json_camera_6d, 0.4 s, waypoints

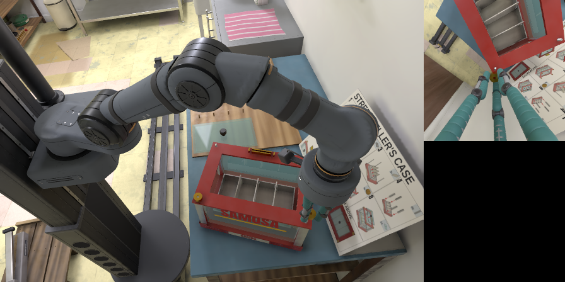R 234 171 643, 10 62 78, -2 -78 63, 22. Base. Camera 875, -10 -62 -77
{"arm": {"position": [0.234, 0.171, 0.643], "rotation": [-0.995, 0.073, 0.066, -0.016, -0.780, 0.626], "gripper": 0.022}, "base": [0.000, 0.000, 0.000]}

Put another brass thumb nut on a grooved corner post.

{"arm": {"position": [0.235, 0.188, 0.668], "rotation": [-0.995, 0.073, 0.066, -0.016, -0.780, 0.626], "gripper": 0.000}, "base": [0.000, 0.000, 0.000]}
